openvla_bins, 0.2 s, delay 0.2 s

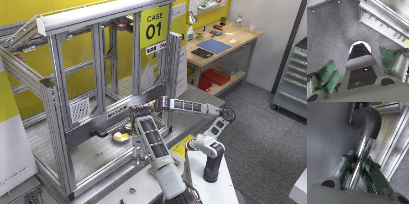R -70 66 1896, -57 24 79, 45 89 5, 29. L -66 236 1285, -5 82 57, -2 -57 82, 112. Camera 1555, 5 -82 -57

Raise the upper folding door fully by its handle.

125 111 121 130 127 130 1 128 128 128 128 128 128 255
